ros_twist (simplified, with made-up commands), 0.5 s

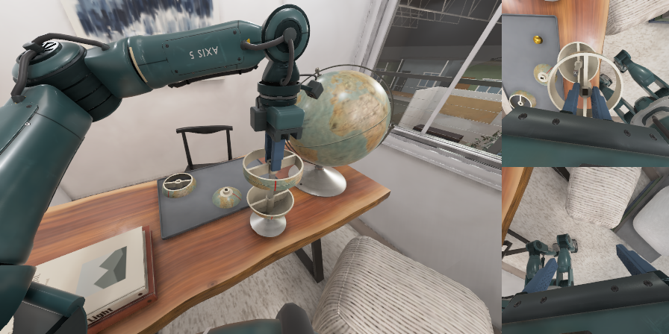R 278 -371 1011, 0 0 -100, 0 -100 0, 110. L 417 35 1006, 0 -1 -100, -89 -46 0, 22. Base. Head 12 35. Camera 115 18 1200, 80 17 -57, 21 -98 0

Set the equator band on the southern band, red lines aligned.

right_twist: {linear: {x: 0.000, y: 0.000, z: 0.000}, angular: {x: 0.00, y: 0.00, z: 0.00}}
right_gripper: {position: 0.110}
left_twist: {linear: {x: 0.054, y: 0.001, z: -0.024}, angular: {x: 0.00, y: 0.00, z: 0.00}}
left_gripper: {position: 0.000}
cmd_vel: {linear: {x: 0.000, y: 0.000}, angular: {z: 0.000}}
head: {pan: 0.00, tilt: 0.00}
